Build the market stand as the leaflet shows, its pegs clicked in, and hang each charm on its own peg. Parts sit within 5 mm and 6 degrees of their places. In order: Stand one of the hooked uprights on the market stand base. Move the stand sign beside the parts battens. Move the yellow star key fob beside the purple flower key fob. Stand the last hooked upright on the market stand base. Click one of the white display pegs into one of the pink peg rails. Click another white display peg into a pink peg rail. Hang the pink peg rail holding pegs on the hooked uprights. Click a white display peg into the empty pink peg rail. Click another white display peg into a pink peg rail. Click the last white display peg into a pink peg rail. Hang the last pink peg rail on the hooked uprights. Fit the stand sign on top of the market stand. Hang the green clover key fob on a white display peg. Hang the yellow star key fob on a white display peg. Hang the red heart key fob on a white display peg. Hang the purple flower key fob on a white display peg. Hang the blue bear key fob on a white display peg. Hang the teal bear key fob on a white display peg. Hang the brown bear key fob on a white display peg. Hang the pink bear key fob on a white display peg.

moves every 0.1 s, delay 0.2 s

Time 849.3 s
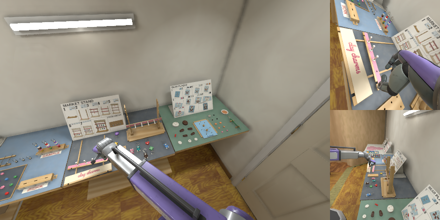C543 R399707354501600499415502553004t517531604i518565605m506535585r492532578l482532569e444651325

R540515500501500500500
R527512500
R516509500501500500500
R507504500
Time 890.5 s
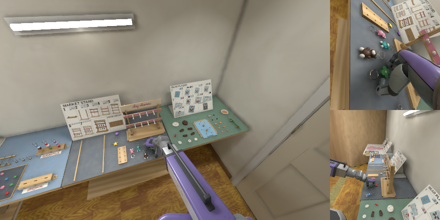C543 R474726381509598519409500542020t517521605i517576605m506537587r491531578l482533570e506667340

Rt501504500i501495500
Ri501495500
Ri500495500
Rt500502500i500496500
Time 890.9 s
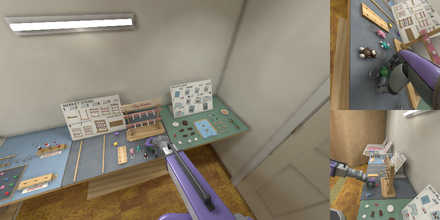C543 R474726382509598519409500542011t517527604i518569605m506537587r491531578l482533570e506667340

Rt499499499i500499499r500500499l501500500
Rt500501499i501498499m500498496r500499496l501499497
Rl501499496
R500499499t500503499i500497499m500498496r500499496l501499496
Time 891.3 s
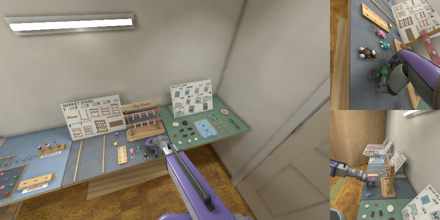C543 R474726381509598519409500542011t517526604i518568605m506536587r491531578l482532570e506667340

R500497499t500503499m500498496r500499496l501499496
R504493500499502502500i500496499m500498496r500499496l501500496
R510488502497506504500t500502500i500497500m500499496r500499496
R519485505494511507500r500500497l501500499
